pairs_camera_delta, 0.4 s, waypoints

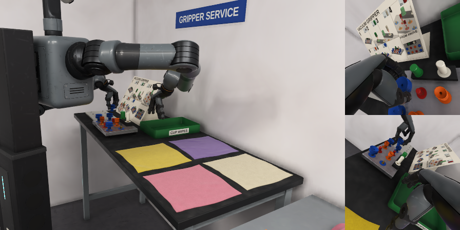R -78 -5 1307, -5 97 24, -53 -23 82, 96, tips 17 -13 122, 29 106 123, 6 107 125, -18 107 121. L -350 -51 1507, -4 97 24, -38 21 -90, 31, tips 16 -22 123, 26 -70 125, 6 -70 124, -14 -43 57. Base. Camera 452, 4 -97 -24

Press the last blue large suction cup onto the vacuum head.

R: position x=+0 y=+0 z=+0 thumb thumb_x=+0 thumb_y=+0 thumb_z=+0 ring ring_x=+0 ring_y=+0 ring_z=+0 | L: position x=+70 y=+33 z=-98 rotation rx=-0.8 ry=+2.4 rz=+0.9 grip=-15 thumb thumb_x=+4 thumb_y=-34 thumb_z=-12 index index_x=-1 index_y=+18 index_z=-5 middle middle_x=+0 middle_y=+16 middle_z=-6 ring ring_x=+0 ring_y=+1 ring_z=+0
